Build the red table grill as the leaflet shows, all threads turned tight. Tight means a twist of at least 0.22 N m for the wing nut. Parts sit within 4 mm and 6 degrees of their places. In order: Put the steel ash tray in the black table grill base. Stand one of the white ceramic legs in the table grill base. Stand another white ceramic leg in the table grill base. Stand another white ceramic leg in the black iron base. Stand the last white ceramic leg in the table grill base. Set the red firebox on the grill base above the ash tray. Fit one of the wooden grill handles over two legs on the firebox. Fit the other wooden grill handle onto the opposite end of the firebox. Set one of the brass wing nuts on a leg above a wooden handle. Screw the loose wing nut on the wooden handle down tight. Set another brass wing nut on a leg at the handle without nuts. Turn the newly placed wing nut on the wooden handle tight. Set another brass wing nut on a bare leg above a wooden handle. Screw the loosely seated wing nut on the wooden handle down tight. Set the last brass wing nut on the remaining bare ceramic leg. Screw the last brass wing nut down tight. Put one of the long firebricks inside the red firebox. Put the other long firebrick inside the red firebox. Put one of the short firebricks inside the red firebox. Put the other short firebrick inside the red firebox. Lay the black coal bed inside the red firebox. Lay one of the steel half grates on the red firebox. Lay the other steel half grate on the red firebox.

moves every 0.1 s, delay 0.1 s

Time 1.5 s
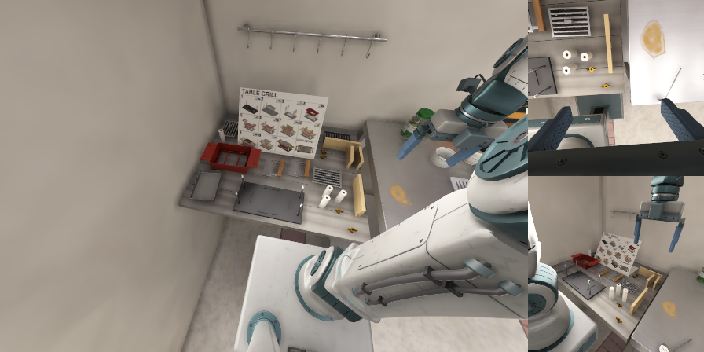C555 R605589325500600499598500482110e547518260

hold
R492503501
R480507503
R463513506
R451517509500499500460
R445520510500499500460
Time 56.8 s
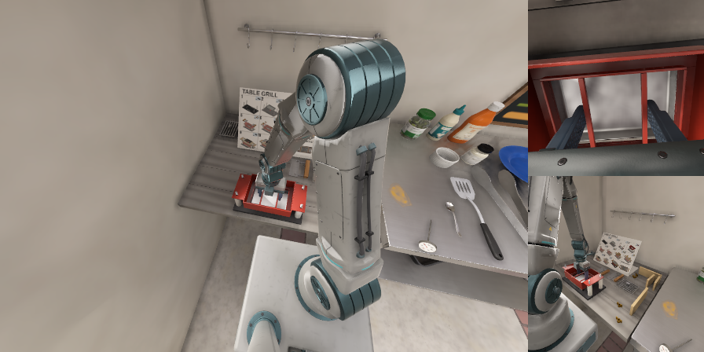C555 R507668339500600500598500480072e525531303

hold
R501499500500500500512
hold
hold
hold
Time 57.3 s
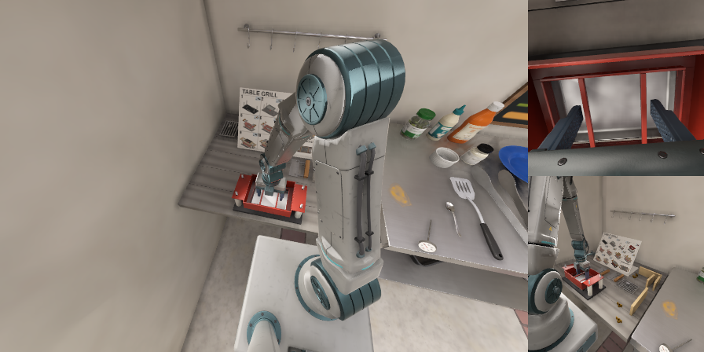C555 R507667339500600500598500480084e525531303

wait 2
R500487499
R501473501
R507461507
R516461515499500501500
R529474527498500501500
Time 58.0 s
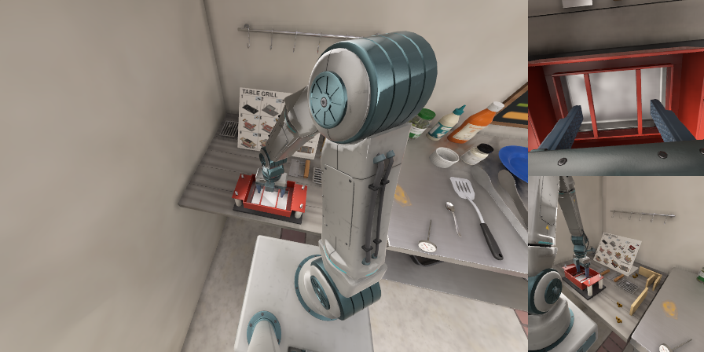C555 R509656341500600500598500480084e531525294

R539490536497500501500
R544503541496501500500
R545506542496501500460
R545507540497501500460
R545508540497501501464
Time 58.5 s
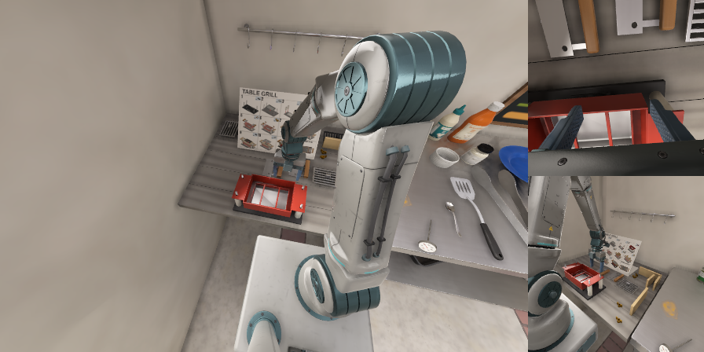C555 R529653359499600494598500479054e539530306

R543512540497501501500
R543515540497501501500
R541521538497501500500
R537525534498501500500
R525528523498500500500
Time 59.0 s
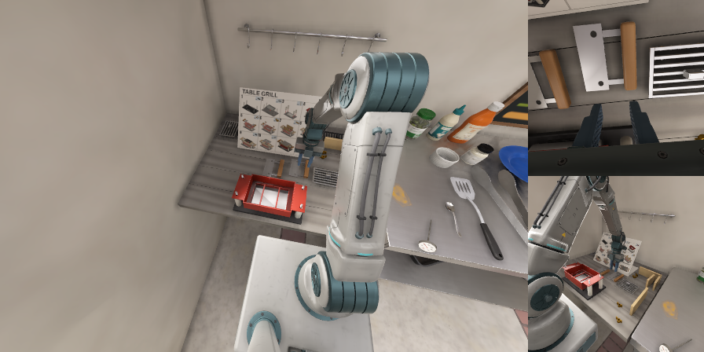C555 R549661379497599488597500477033e548543324

R514525513
R505516504500500500500
hold
R500500500
hold
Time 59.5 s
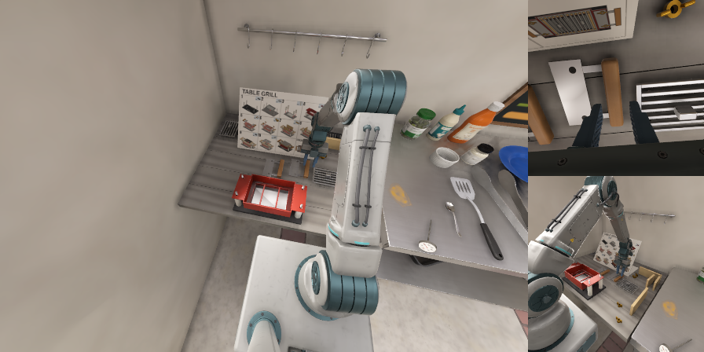C555 R555669384497599487597500477033e551549329

hold
R499512501
R498523501
R498528501500499500500
R499521501
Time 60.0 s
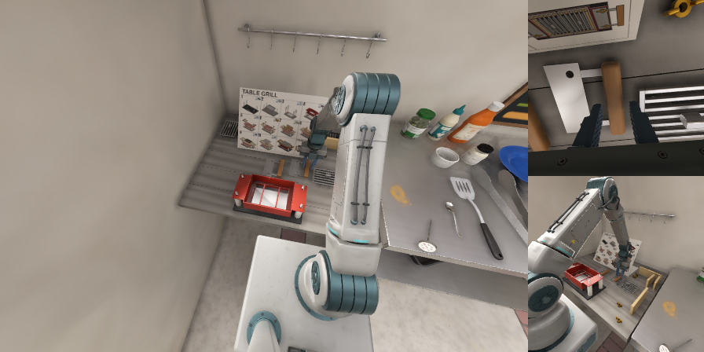C555 R554676384497599486597500477033e551553332

R500512500
hold
hold
R500499500500500500467
hold
